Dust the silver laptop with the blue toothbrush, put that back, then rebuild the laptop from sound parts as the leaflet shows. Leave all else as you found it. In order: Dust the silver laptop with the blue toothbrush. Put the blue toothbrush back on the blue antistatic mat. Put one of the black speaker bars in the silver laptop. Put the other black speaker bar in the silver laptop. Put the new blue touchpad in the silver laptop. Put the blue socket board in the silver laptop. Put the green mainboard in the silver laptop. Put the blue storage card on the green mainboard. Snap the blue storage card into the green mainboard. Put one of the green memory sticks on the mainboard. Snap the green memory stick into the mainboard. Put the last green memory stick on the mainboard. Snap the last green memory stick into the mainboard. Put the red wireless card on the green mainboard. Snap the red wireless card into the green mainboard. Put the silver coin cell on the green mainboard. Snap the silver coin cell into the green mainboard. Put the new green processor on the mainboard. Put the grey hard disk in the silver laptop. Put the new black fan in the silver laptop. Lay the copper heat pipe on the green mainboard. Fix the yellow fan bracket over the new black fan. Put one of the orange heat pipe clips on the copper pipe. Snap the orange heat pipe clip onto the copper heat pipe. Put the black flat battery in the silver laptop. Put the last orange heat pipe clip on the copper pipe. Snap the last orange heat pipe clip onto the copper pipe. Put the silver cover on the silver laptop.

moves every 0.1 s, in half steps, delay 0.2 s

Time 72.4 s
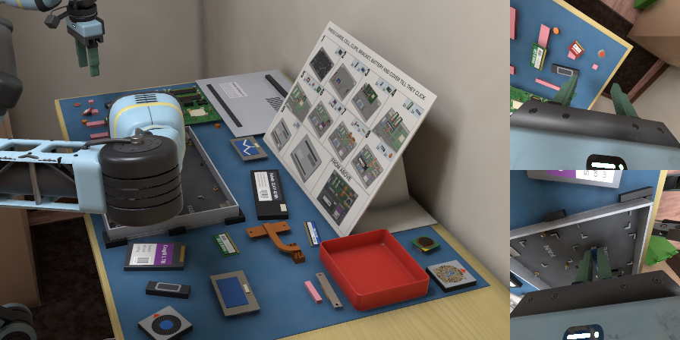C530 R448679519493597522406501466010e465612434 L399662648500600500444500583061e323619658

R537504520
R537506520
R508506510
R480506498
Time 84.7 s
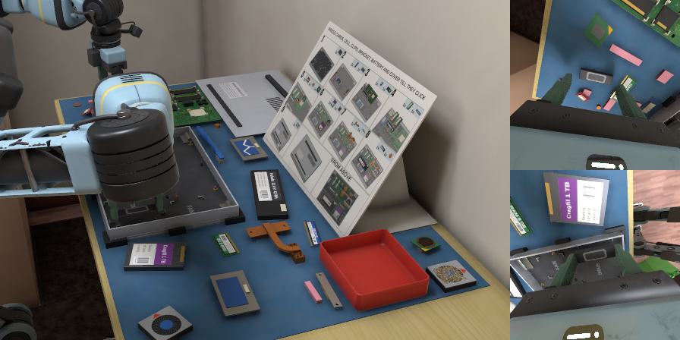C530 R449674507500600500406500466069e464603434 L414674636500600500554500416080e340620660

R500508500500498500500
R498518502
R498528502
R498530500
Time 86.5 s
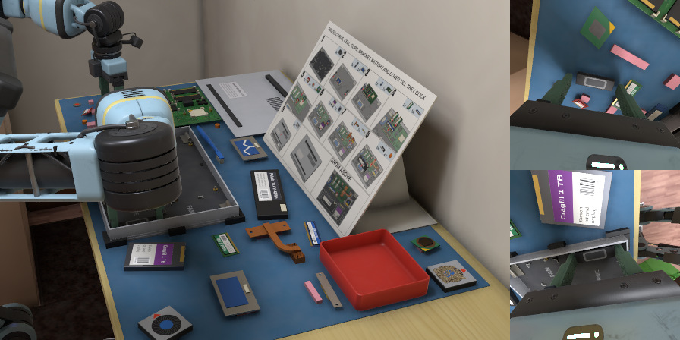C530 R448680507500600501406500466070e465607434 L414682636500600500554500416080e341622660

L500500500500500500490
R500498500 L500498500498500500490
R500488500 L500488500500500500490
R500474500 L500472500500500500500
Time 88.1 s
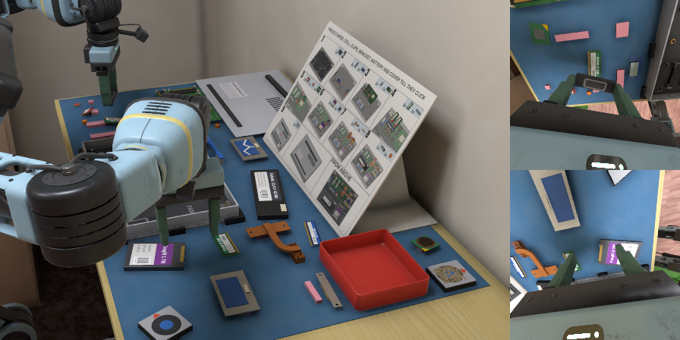C530 R479669477500600500405500469072e449609405 L417667615500600501488501401069e356616659

R551508453498502498500e492502490 L511500429500566500500
R530518474 L511500429500566500500
R513526488 L511500429500566500500
R505526497 L511500429500564500500
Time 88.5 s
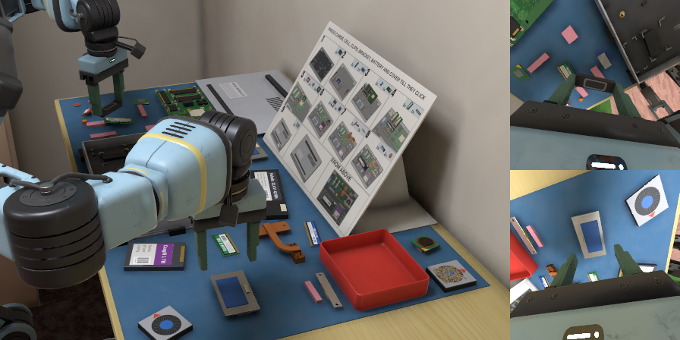C530 R491670465500600501404500470068e447610402 L419667601500600500448500415069e365615657

R500518500500500500500 L509500437500558502500
L509502447500552502500
L506510460498538500500
L503520474498522500500
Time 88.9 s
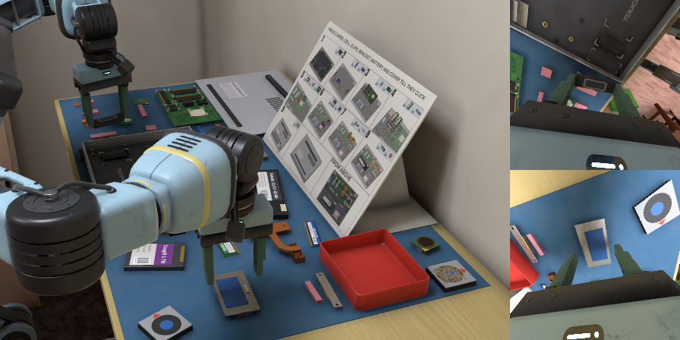C530 R493675463500600500404500471068e447612402 L421667585500600501412500452069e383615650

L501528488500510500500e511506494
L501528496500504500500
L500518500
hold
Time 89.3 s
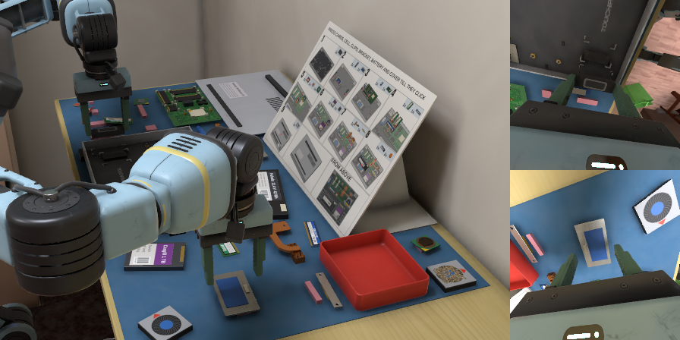C530 R493675463500600500404500471068e447612402 L421671580500600500406500466069e386617649

hold
hold
L500508500
L500518500500498500500
L498528500
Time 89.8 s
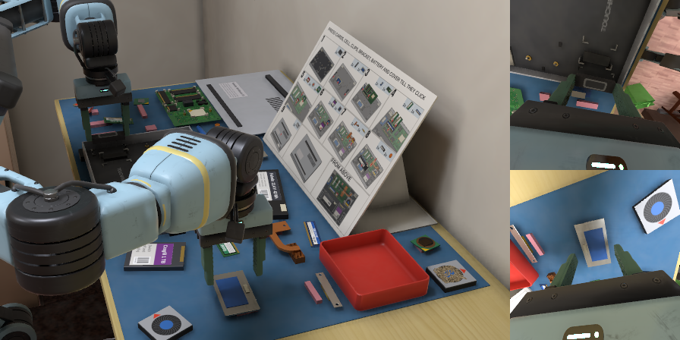C530 R493675463500600500404500471068e447612402 L421673580500600500406500466069e386618649

L500530498
L500524500
L500514500
hold
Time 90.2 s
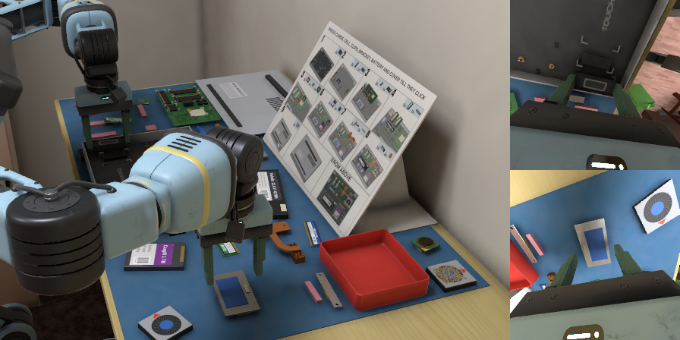C530 R493675463500600500404500471068e447612402 L421678580500600500406500465069e386621649

hold
R502508500 L500502500500500500505
R502520500
R500532498
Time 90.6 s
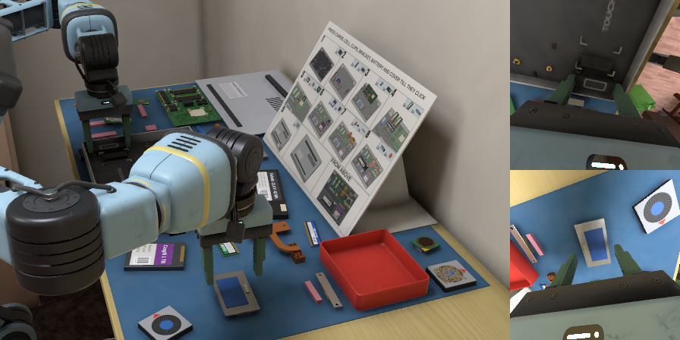C530 R493675463500600500404500471068e447612402 L421679580500600500406500465069e386621649

R500536498
R500530498
R500518500500500500496 L500502500500500500510
R500508500 L500502500500500500506
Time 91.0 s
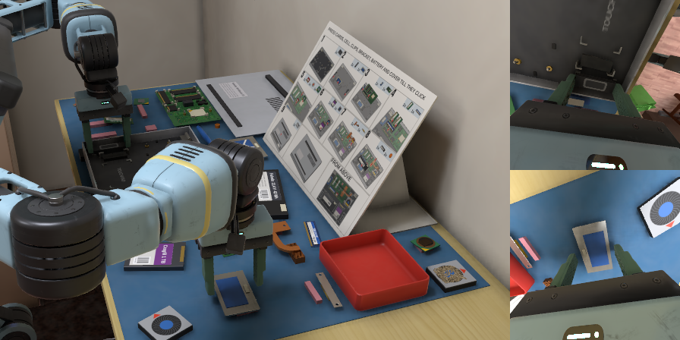C530 R493681463500600500404500471068e448614402 L421679580500600500406500465069e386621649

L500500500
hold
hold
R500500500500500500496
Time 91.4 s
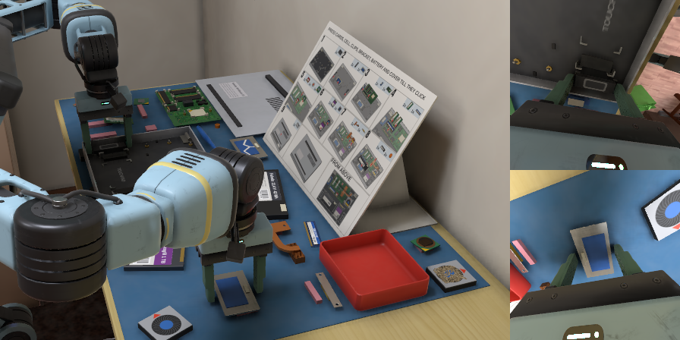C530 R493683463500600500404500471067e448615402 L421680580500600500406500465075e386622649

hold
R500500500500500500496
hold
R500500500500500500496
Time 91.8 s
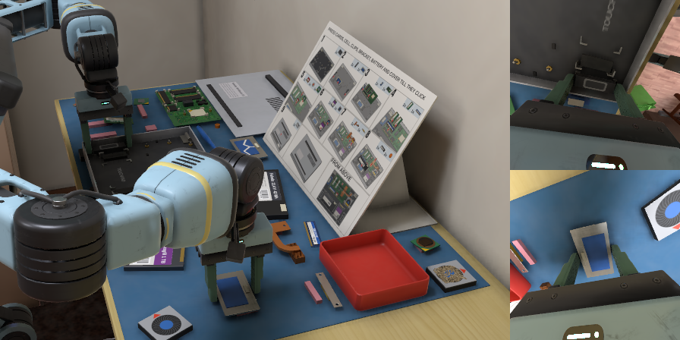C530 R493683463500600500404500471056e448615402 L421680580500600500406500465075e386622649

hold
R500500500500500500496
R500498500500500500505 L500498500
R500486500 L500488500
R500470500 L500476502
R500450502 L499458504
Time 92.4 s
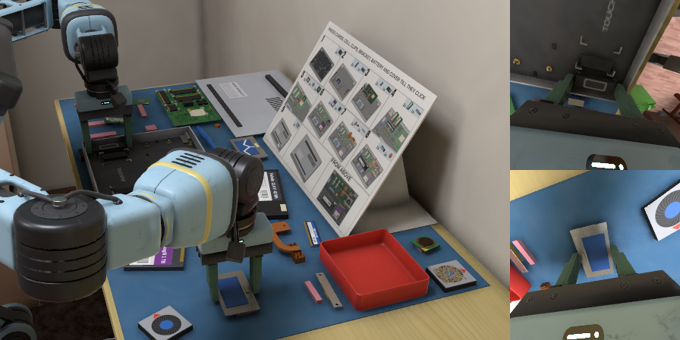C530 R493682463500600500404500471055e448614402 L421679580500600500406500465075e386621649

R495436505 L498446510500500500497
R483446521e501474506 L498452528
R471468543 L498468551500500500496e455484521
R452486572 L497480581e431490528
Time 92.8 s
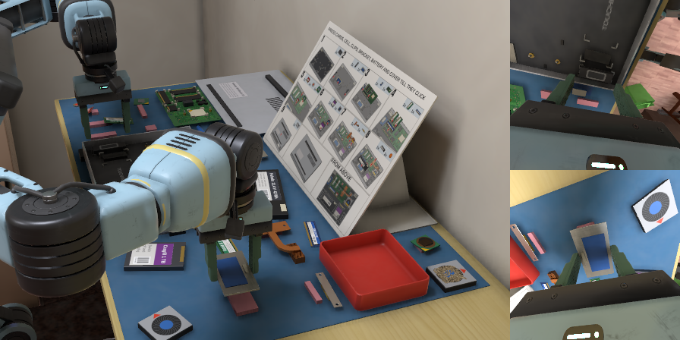C530 R491671465500600501404500471055e447610402 L421669583501600500406501465072e383617650

R437496595500498500500 L497484604500500502496e411496534
R426502609 L496486618
R423500613500498500500 L495484620502500500497
R421500614502498500500 L494486605
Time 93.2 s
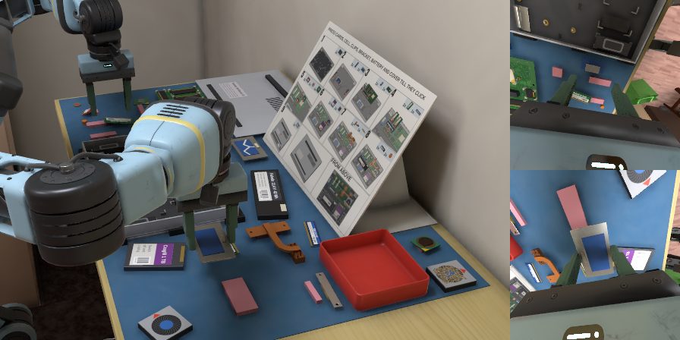C530 R479669484500600500405500470055e454606412 L421665603500600499406500466064e365616657

R421500614502498500500 L496490585
R421502614502498502500e538480610 L498494559
R423500615e530476621 L498496536
R422498617502498500500 L501496516
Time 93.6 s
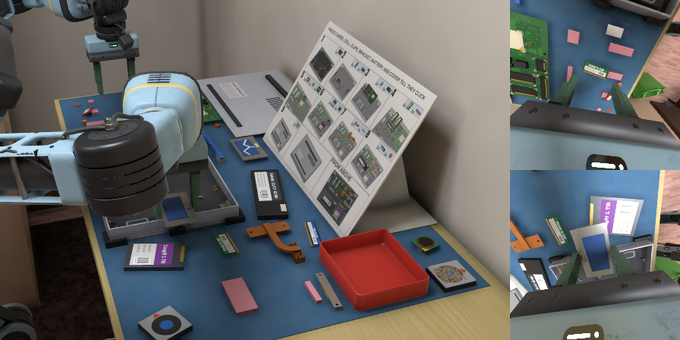C530 R463669508500600500405500469055e463602433 L420663622500600500406500466061e353617660

R420500616
R421500614500498500500 L500500500
R423500613500496502500e491492633
R429500604e481492619
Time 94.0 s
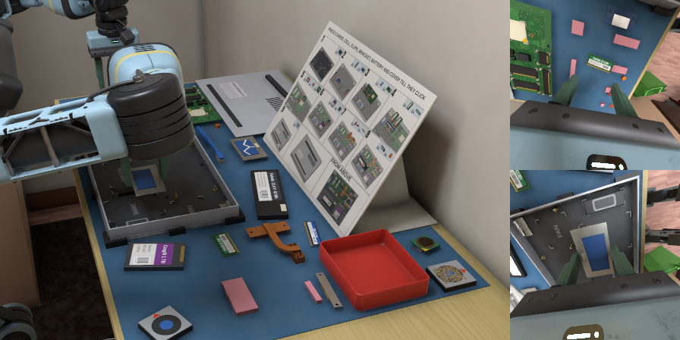C530 R448669530500600500405500468055e467600454 L420662624500600500406500466061e352617660

R439502587
R459510561
R476518538
R490526518
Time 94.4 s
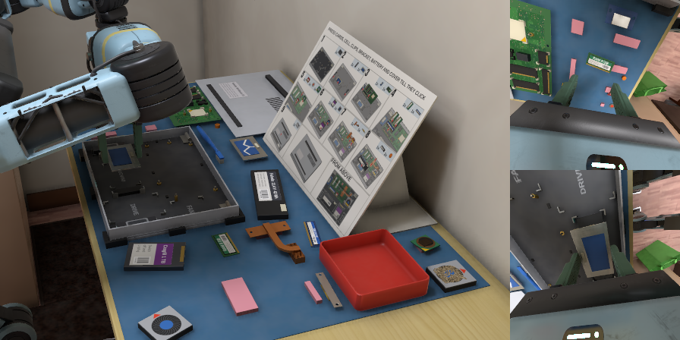C530 R435670551500600499406500466055e463599480 L420662624500600500406500466061e352617660

R497528505
R500518500
hold
R500500500
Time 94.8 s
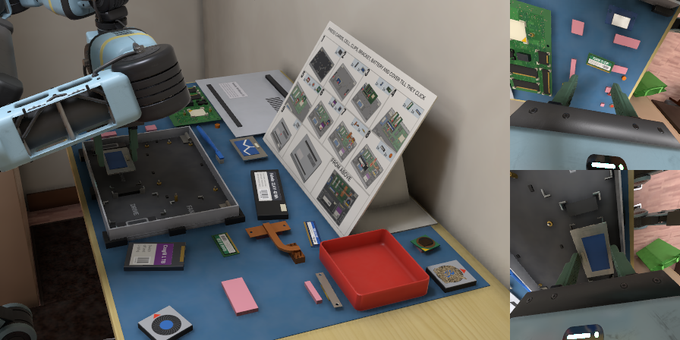C530 R432675555500600500406500466055e462602487 L420662624500600500406500466061e352617660

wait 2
R504508499
R508516500500500498500
R506526499
R502528500
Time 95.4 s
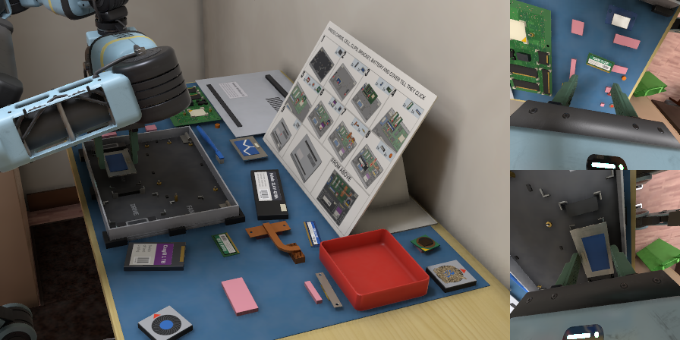C530 R433676554500600500406500466055e462603487 L420662624500600500406500466061e352617660

R500524500
R500514500
R500506500
hold
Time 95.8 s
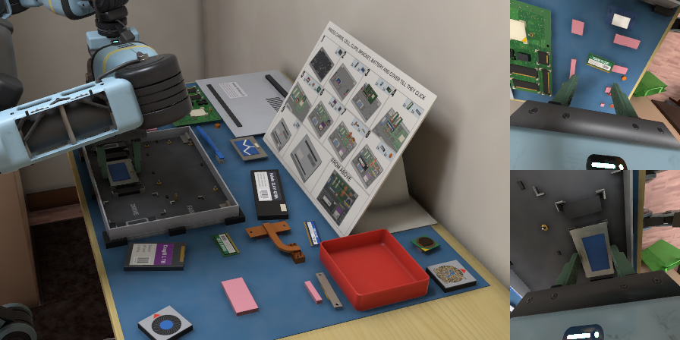C530 R434682554501600500406501466055e463606487 L420662624500600500406500466061e352617660

hold
R500500500500500500510
R500500500500500500506
hold
hold
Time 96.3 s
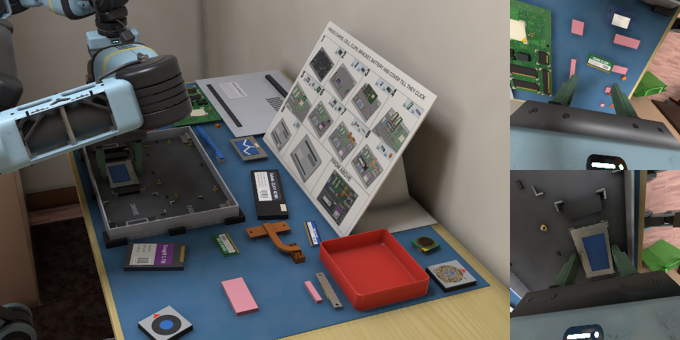C530 R434682554501600500406501466061e463606487 L420662624500600500406500466061e352617660

R500494500
R500480500
R502462498 L502502492500500500497
R505444497 L502504480
R517444489500500500497 L505508458500500500494
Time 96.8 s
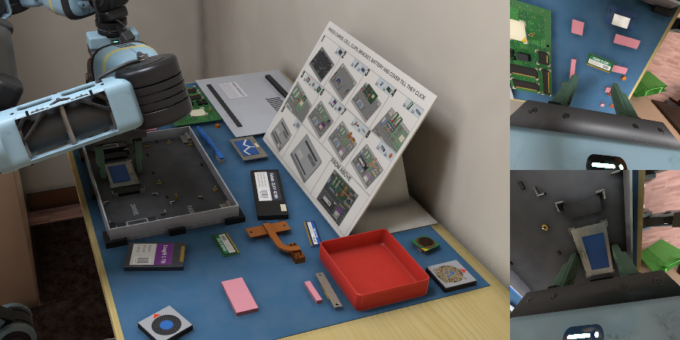C530 R434679554501600500406501466061e463604486 L420662624500600500406500466061e353617660

R537462479500502500500e505476464 L508514432e542492493
R566484467500504500500 L510518412500500500495
R592496452500506500500 L512520404
R610500441500508500494 L510526414
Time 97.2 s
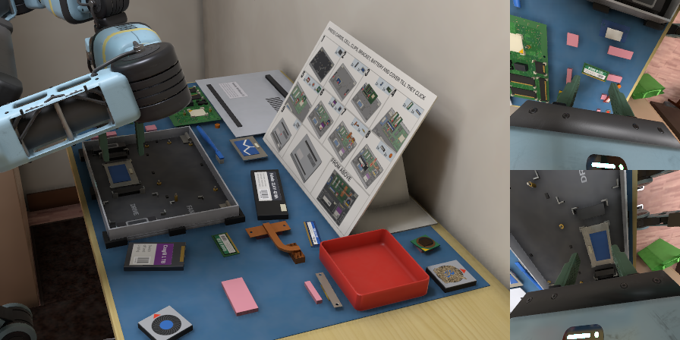C530 R439669551501600500406501467058e464599479 L421665613500600501406500465048e361616658

R617500437500508500500 L506530442
R622500436500508500496 L503532468
R622500436500510500500e505508429 L501532488
R622500436498510500496 L500524498498500500497
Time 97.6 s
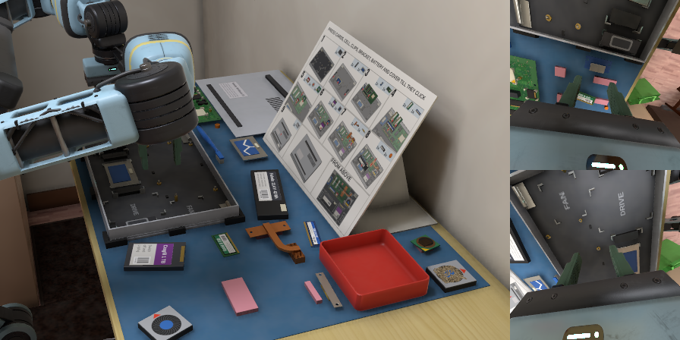C530 R462669538500600500404501472048e467602461 L423670597500600501406500465048e372619655

R622500436498508500500 L500512502
R622502434500508500497
R622500436500508500500
R620500435500508500496
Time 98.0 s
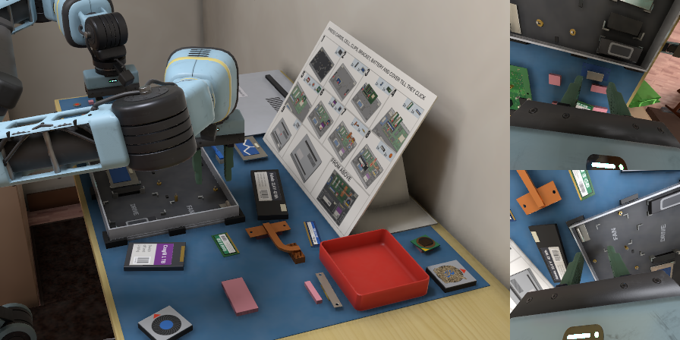C530 R485669526500600500402500478044e468604452 L423674597500600500406500465045e372620655

R619500437500508498500
R612500442500508498500
R599502449500508500500
R575510463500506500497
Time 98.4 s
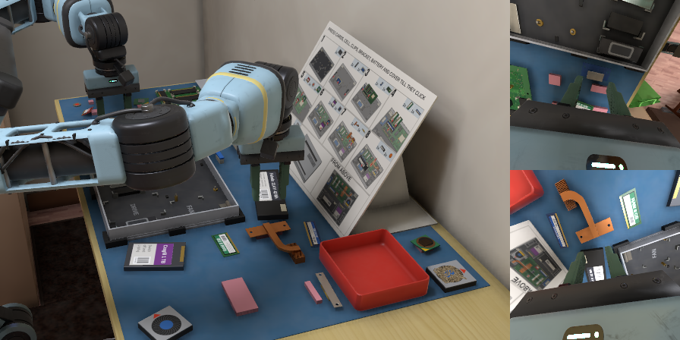C530 R514669509500600501401500485037e468609449 L423674597500600500406500465045e372620655

R548524477
R525532489
R509534498
R502524500
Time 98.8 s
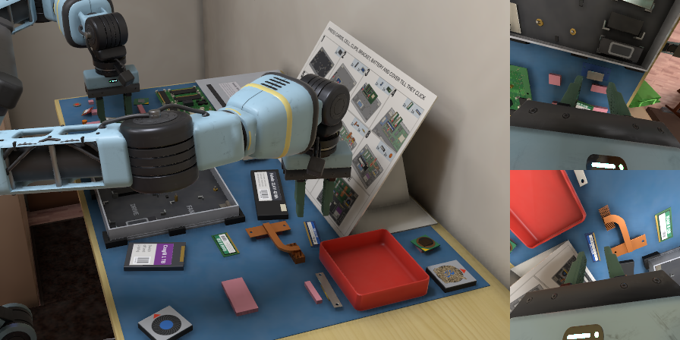C530 R528672502499600501401499488034e469613453 L423674597500600500406500465045e372620655

R500512502
hold
hold
L500508500
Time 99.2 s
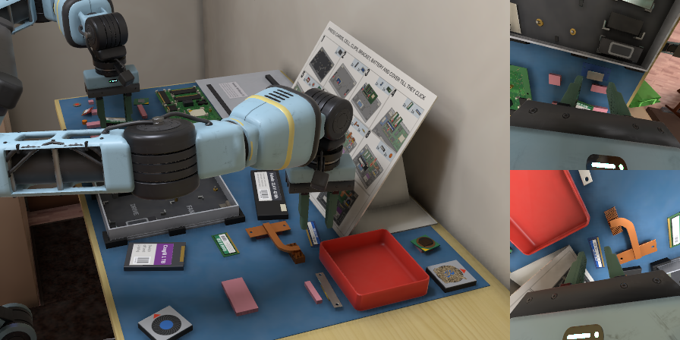C530 R529677501500600500401500488034e469615453 L423674597500600500406500465045e372620655

L500518498
L498530498e505506497
Re498492500 L500536498
L500528498
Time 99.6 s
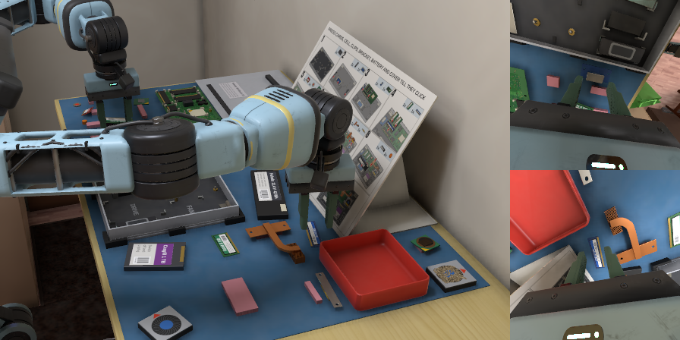C530 R529677502500600500401500488034e469615453 L423678596500600500406500465045e372621655

L500518500
hold
hold
L500500500
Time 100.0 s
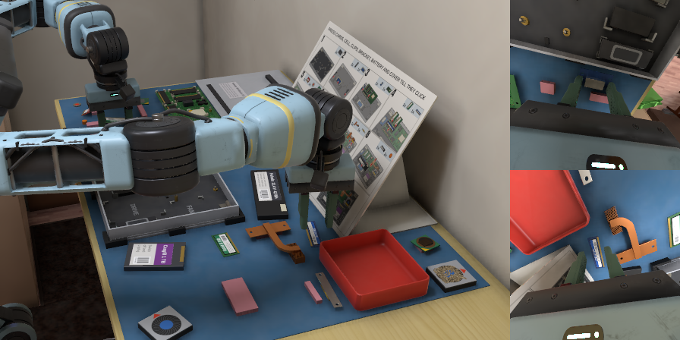C530 R529677502500600500401500488034e469614453 L423683596500600500406500465045e373623655

L500500500500500500460
L500500500500502500460
L500500500500502500460
hold
L500494500
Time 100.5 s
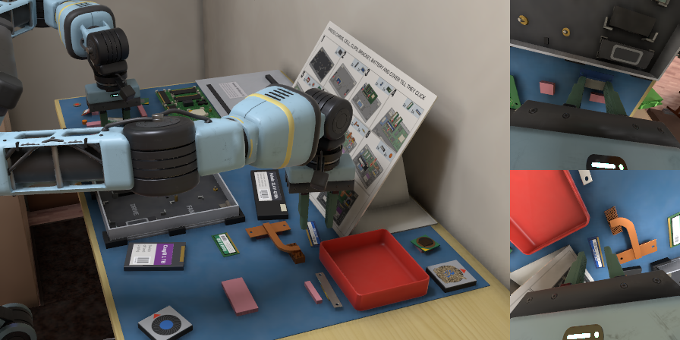C530 R529677502500600500401500488034e469614453 L423683596500600500406500466033e373623655

L500484500
L500464500
L500442500
L507436497
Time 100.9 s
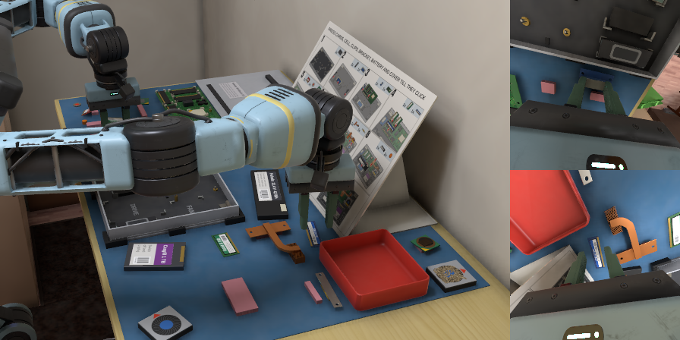C530 R529677502500600500401500488034e469614453 L423681596500600500406500466033e372622655

L518446493
L539464490
L563484484
L579496482500498500500e566490467
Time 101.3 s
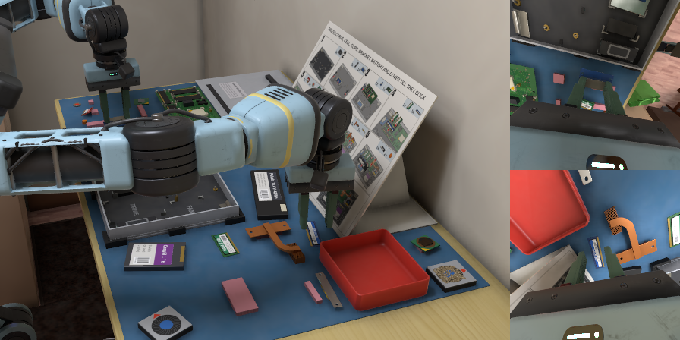C530 R528677502500600500401500488034e469614453 L425668595500600500406500466033e376617654

L582500480
R500500500 L567506483
L543520489
L523528497
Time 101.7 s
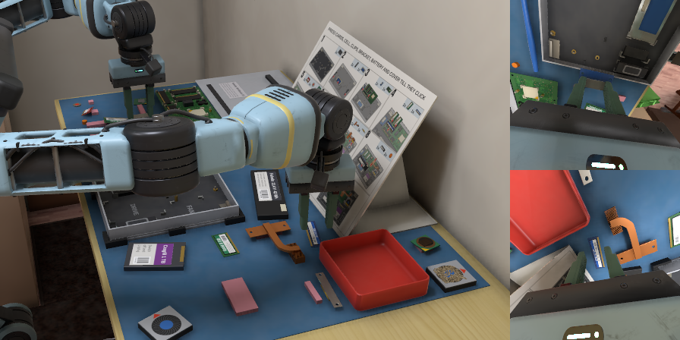C530 R529677501500600500401500488034e469614453 L441667591499600500406499465033e389616647

L508528500
L502520500
L498510500
hold
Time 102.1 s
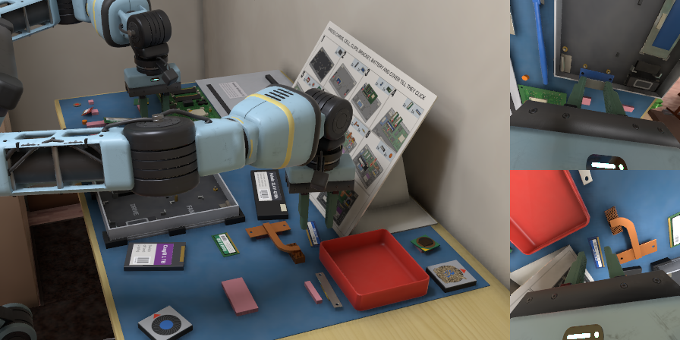C530 R529677502500600500401500488034e469614453 L446672590500600500406500465033e391618645

L500500500
hold
L500504500
L498512498
L498520498500500502500
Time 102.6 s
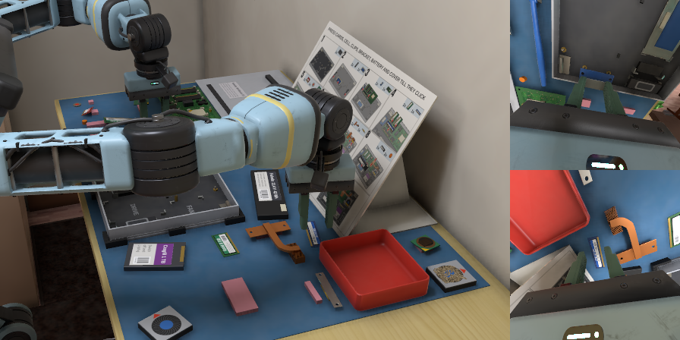C530 R529677502500600500401500488034e469614453 L446673590500600500406500465033e391619645

L500526500
L500524500
L500518500
L500512500
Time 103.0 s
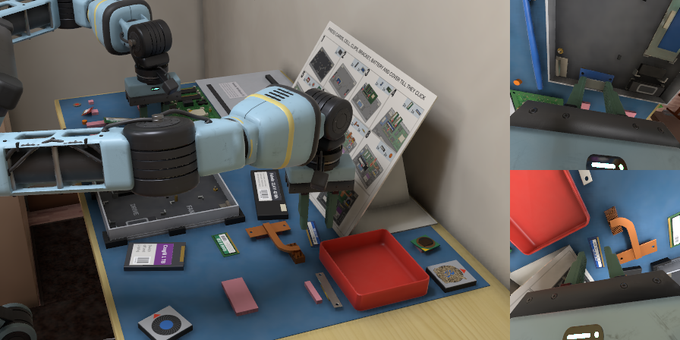C530 R529677502500600500401500488034e469614453 L446677590499600499406499465033e391621645

L500508502
hold
hold
L500502502500500500510
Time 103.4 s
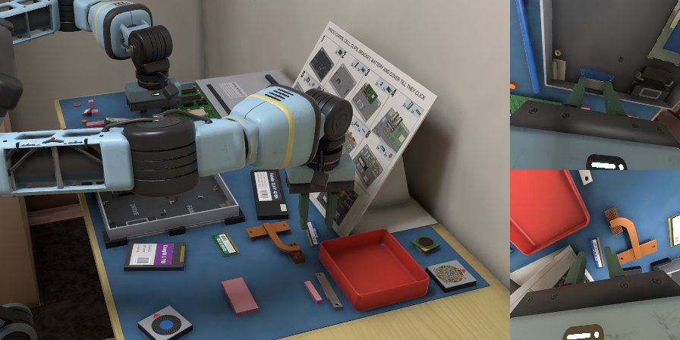C530 R529677501500600500401500488034e469614453 L446679590499600499406499465033e391622645

L500502502500500500506
hold
hold
L500492498
L500480498
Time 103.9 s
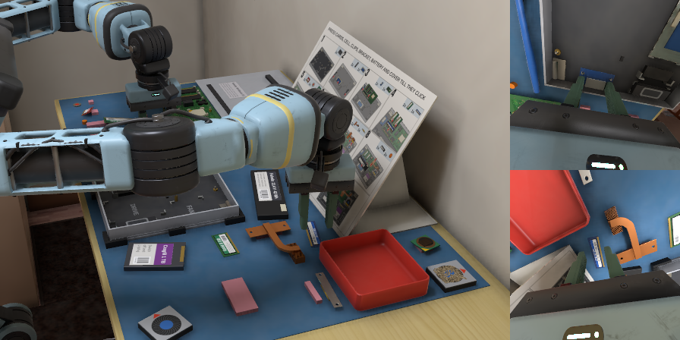C530 R529677502500600500401500488034e469614453 L446679590499600499406499465039e391622645

L500464500500498500500
L501448504500496500500e495472503
L503450515500488500500e493468503
L506468528500476500500
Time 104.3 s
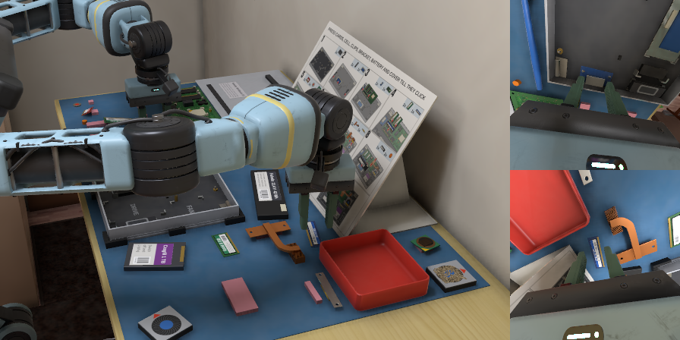C530 R529677502500600500401500488034e469614453 L446674590499600499406499465039e391619645

L510486541500462500497
L515498556500450500500
L517500567500442500500
L516500571502438500500
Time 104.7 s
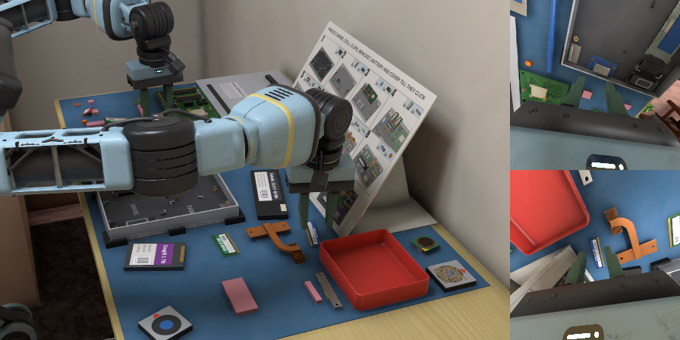C530 R529677502500600500401500488034e469614453 L447668597499600499416499446036e388616648

L516500571502438500497
L518500571500438498500
L517500573500436498500
L518500571502436500500e489496506
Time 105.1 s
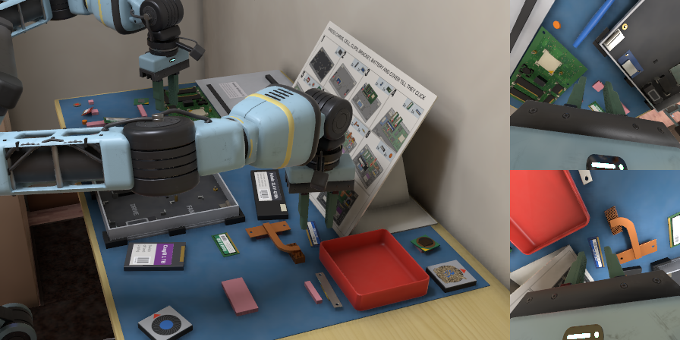C530 R529677502500600500401500488034e469614453 L451668612499600499449499414033e383617650

L518500571502438500497e493492503
L518500571502438498500
L517500567502440498500
L512504560500448500500
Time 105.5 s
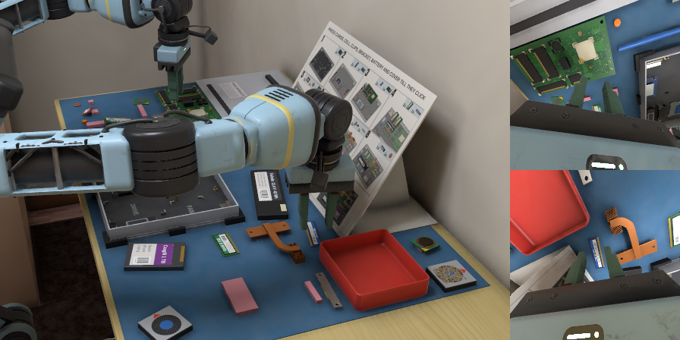C530 R528677501500600500401500488034e469614453 L455668625500600500488499401030e382616651

L511502547500458500500
L508508532502470500500
L505516517502484500500
L503524507
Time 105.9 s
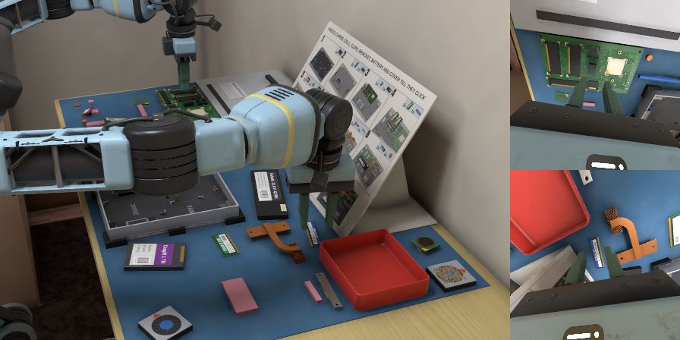C530 R529677502500600500401500488034e469614454 L458668639500600500530500405030e382617651

L500522502
L500512500
hold
hold
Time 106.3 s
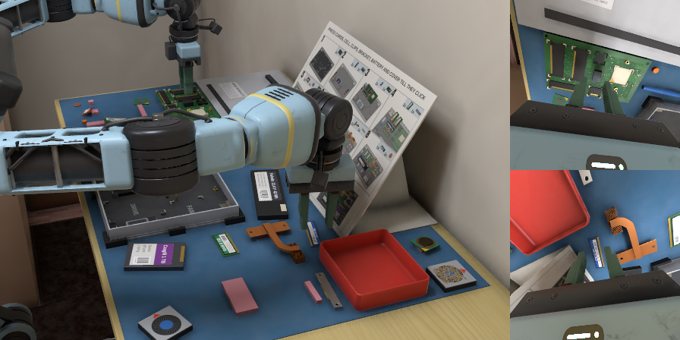C530 R529677502500600500401500488034e469614454 L458673640499600500534500406030e382619651

L502508498500500498500
L503518496
L503530496
L503536496
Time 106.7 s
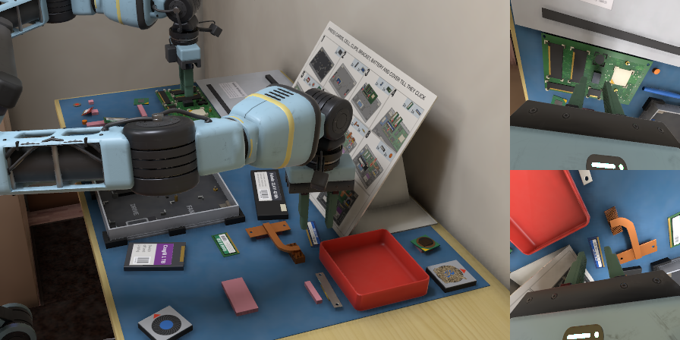C530 R529677501500600500401500488034e469614454 L459674640500600500534500406030e382619651

L500532498
L500520500500500500470
L500508500
hold
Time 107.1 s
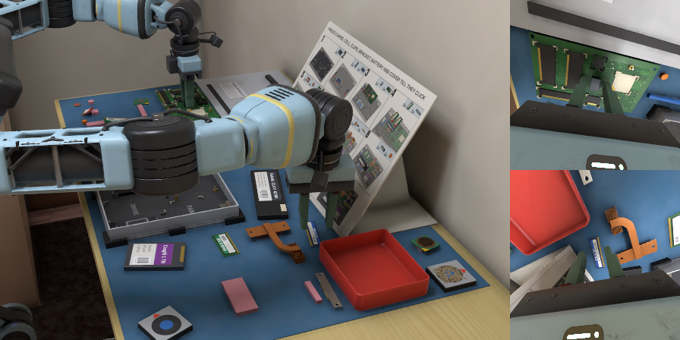C530 R529677502500600500401500488034e469614454 L459681640500600500534500406021e382622651

hold
L500498500
L500486500
L500470498
L501448496
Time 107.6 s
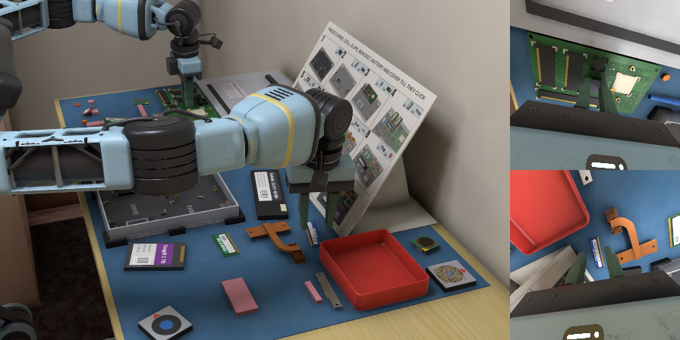C530 R529677502500600500401500488034e469614454 L459681640500600500534500406015e382622651

L500434492
L502446472e503470496
L503468446
L504486413
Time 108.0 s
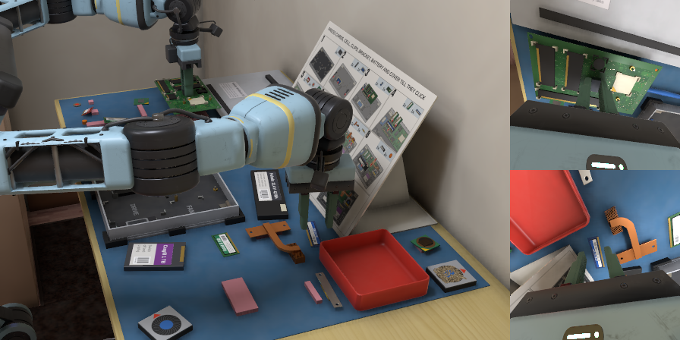C530 R529677502500600500401500488034e469614454 L459671639500600500534500406015e382618651

L507496387
L507500369
L506500362
L505500358e558492457
